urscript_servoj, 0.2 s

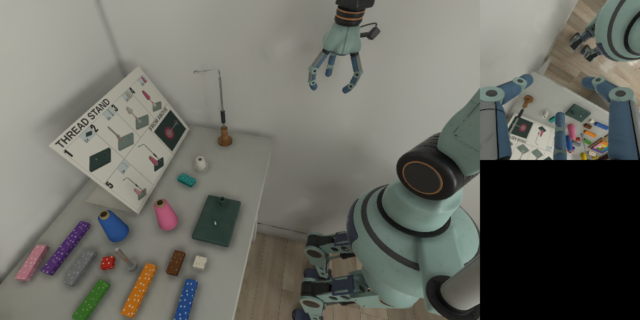R joints 40 -16 117 5 73 -139, 232 -182 324, 0 0 -100, -14 99 0, 83, tips 0 -55 147, 40 23 147, -40 23 147. Torso joints 271. Base. Camera 263 474 668, 23 -64 -73, -94 -33 -1
servoj([0.6928, -0.2777, 2.0358, 0.0945, 1.2752, -2.4234])
rq_move(106)
set_thumb([0.000, -0.055, 0.147])
set_index([0.040, 0.023, 0.147])
set_middle([-0.040, 0.023, 0.147])
set_torso([0.271])
set_base([0.000, 0.000, 0.0000])

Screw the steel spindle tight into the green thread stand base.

servoj([0.6870, -0.2770, 2.0352, 0.0925, 1.2748, -2.4169])
rq_move(139)
set_thumb([0.000, -0.046, 0.147])
set_index([0.030, 0.017, 0.147])
set_middle([-0.030, 0.017, 0.147])
set_base([0.018, 0.019, -0.0019])
